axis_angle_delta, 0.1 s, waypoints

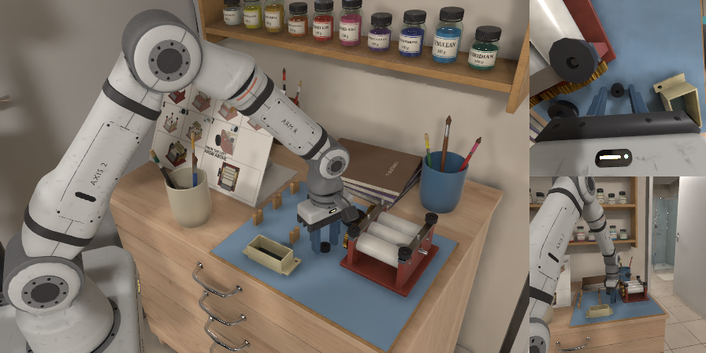R 578 69 32, 0 0 -100, -97 -25 0, 37. Camera 295 -613 722, 19 80 -57, 96 -27 -7

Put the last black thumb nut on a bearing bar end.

position: 0.0 0.0 -0.4; rotation: 0.00 -1.00 0.09 0.1; gripper: 0.0
